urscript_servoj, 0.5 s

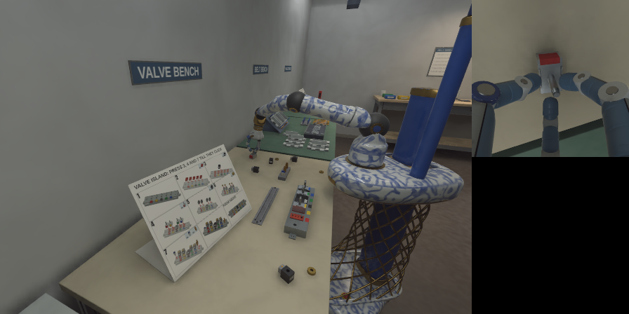R joints 24 73 -54 66 62 58 -3, 471 -484 57, 10 -13 -99, 23 -96 15, 23, tips 0 -20 146, 17 10 146, -17 10 147. Torso joints 595. Base. Camera 758 841 565, -12 -92 -38, -99 12 1
servoj([0.4220, 1.2722, -0.9378, 1.1434, 1.0784, 1.0210, -0.0588])
rq_move(213)
set_thumb([0.000, -0.020, 0.146])
set_index([0.017, 0.010, 0.146])
set_middle([-0.017, 0.010, 0.147])
set_torso([0.595])
set_base([0.000, 0.000, 0.0000])

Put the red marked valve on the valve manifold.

servoj([0.5479, 1.3798, -0.9493, 0.8092, 0.9828, 1.2814, 0.1180])
set_middle([-0.017, 0.010, 0.146])
